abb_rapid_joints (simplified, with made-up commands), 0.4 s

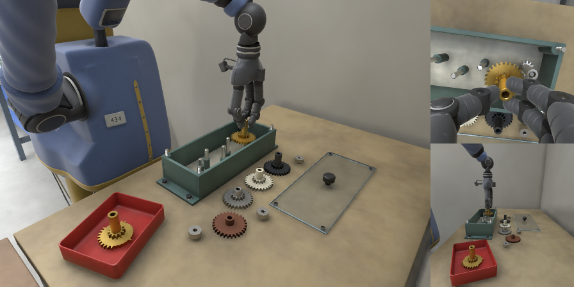R joints 140 10 -105 112 -64 43 102, 549 127 937, 0 0 -100, -7 100 0, 4, tips 0 -14 176, 15 14 178, -15 12 178. Torso joints 353. Base. Camera 1000 -501 1283, -58 65 -48, 74 67 0
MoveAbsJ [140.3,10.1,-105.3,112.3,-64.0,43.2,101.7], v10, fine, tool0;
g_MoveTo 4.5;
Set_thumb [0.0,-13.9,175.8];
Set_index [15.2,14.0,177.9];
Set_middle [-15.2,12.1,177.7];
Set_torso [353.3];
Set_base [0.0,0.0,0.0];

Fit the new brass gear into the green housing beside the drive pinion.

MoveAbsJ [139.6,10.1,-105.3,112.8,-63.9,42.3,102.1], v30, fine, tool0;
g_MoveTo 0.0;
Set_thumb [0.0,0.0,169.6];
Set_index [15.2,0.7,172.5];
Set_middle [-15.2,1.4,172.9];
Set_base [0.1,-0.1,0.0];
